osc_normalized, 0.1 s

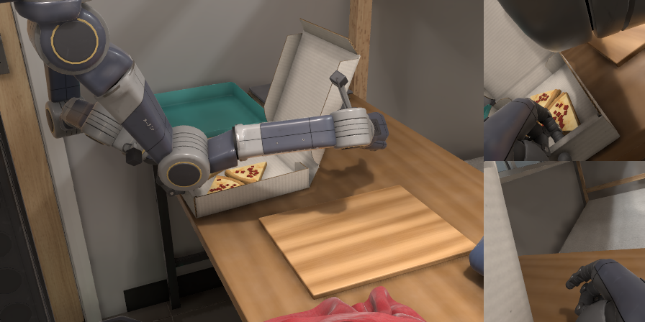R 638 -101 110, 1 82 -57, 100 1 3, 57, tips 15 -2 125, 15 97 125, 6 44 74, -10 40 66, -21 39 60. L 270 -58 25, 17 0 -98, -98 -1 -17, 1, tips 18 -35 105, 19 -57 106, 6 -45 63, -10 -42 56, -22 -42 51. Base. Camera 48 -1061 621, 29 84 -46, 94 -35 -5

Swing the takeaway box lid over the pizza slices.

[-0.097, 0.000, 0.014, -0.022, 0.060, 0.005, -0.21, 0.000, 0.000, 0.000, 0.000, 0.000, 0.000, 0.000, 0.000, 0.000, 0.000, 0.000, 0.000, 0.000, 0.000, 0.000, 0.000, 0.000, 0.000, 0.000, 0.000, 0.000, 1.00, 0.000, 0.000, 0.000, 0.000, 0.000, 0.000, 0.000, 0.000, 0.000, 0.000, 0.000, 0.000, 0.000, 0.000, 0.000, 0.000, 0.000, 0.000]
